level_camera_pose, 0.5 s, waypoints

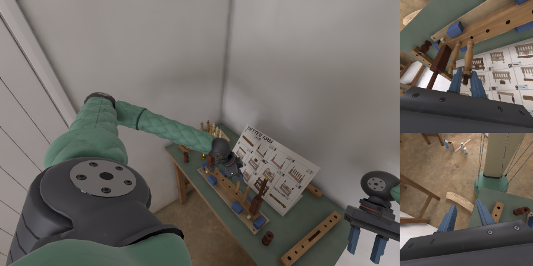R 483 586 166, -28 74 -61, -91 0 42, 46. L 189 639 482, 53 85 -4, 9 0 100, 20. Base. Camera 834, 0 61 79, 100 0 0
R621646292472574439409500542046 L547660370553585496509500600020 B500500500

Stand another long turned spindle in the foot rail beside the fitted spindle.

R621647292472574439409500542046 L547661370553585496509500600000
